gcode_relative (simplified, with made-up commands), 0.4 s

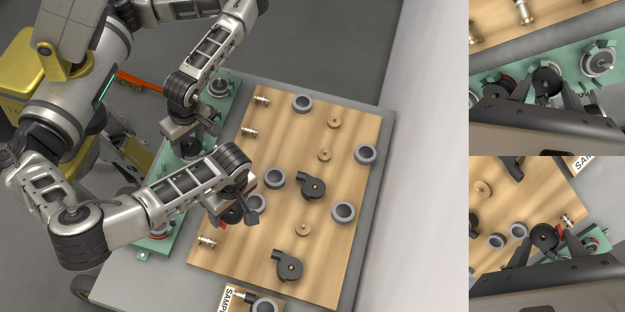R 429 -132 109, -4 3 -100, -49 -87 0, 64. L 274 27 57, 0 0 -100, -50 -86 0, 56. Base. Camera 610 -626 1174, -17 50 -85, 95 32 0

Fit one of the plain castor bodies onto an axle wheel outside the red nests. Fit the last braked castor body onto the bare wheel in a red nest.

T1 G91 G1 X-86.6 Y-27.7 Z1.1 A-0.7 B-1.6 C-0.6 S47.7
T2 G91 G1 X0.0 Y0.0 Z0.0 A0.0 B0.0 C0.0 S42.6
